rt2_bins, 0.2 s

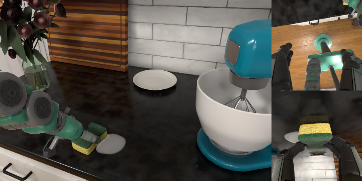R 628 -135 26, 61 -10 -79, 16 99 0, 43, tips 0 -32 146, 12 29 147, -12 27 147. L 421 114 296, 0 0 -100, -22 -97 0, 126, tips 0 75 145, 12 -74 147, -12 -74 147. Camera 248 -452 456, 80 33 -51, 37 -93 -3

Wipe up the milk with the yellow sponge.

0 127 116 128 128 128 128 199 128 128 128 128 128 128 128 128 128 128 128 128 128 128 128 0 128 128 128 128 128 128 128 128 128
